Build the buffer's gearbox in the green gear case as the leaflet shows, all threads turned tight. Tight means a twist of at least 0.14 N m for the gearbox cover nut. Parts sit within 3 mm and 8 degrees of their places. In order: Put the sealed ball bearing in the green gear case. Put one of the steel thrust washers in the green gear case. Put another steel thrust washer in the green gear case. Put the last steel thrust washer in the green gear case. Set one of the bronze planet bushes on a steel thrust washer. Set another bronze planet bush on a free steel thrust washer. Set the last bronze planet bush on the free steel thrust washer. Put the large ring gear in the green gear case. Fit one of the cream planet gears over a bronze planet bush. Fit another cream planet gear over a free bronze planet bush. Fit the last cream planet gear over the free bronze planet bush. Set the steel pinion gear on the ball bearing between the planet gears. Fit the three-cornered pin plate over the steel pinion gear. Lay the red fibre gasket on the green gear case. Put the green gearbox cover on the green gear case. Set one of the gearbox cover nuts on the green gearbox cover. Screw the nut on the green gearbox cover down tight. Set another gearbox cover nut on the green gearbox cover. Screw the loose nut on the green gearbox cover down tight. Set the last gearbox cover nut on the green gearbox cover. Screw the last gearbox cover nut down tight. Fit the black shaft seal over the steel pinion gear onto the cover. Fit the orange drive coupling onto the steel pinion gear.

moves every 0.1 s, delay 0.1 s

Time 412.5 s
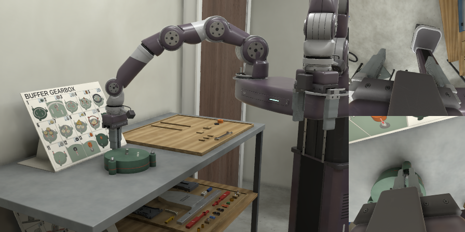C512 R444610625500600500568500573012e496506629 L584556495500600500458500591094e601441530

R501499499500555500500
R501499499500554500500
R501499499500555500500
R501499499500554501500
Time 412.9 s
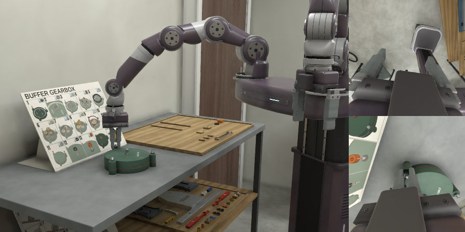C512 R444610625500600500600500508012e496507629 L584556495500600500458500591094e601441530

R501499499500554501500
R501499499500553500500
R500499499500541500500
R500499499500528500500
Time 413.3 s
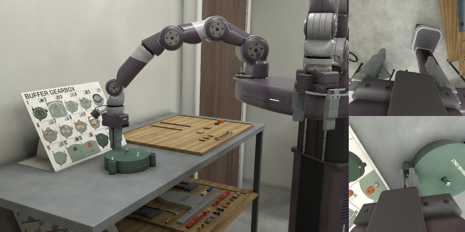C512 R444610625500600500572500431012e496506629 L584556495500600500458500591094e601441530

R500499499500523500500
R500499499500520500500
R500499499500513500500
R500499499500506500500
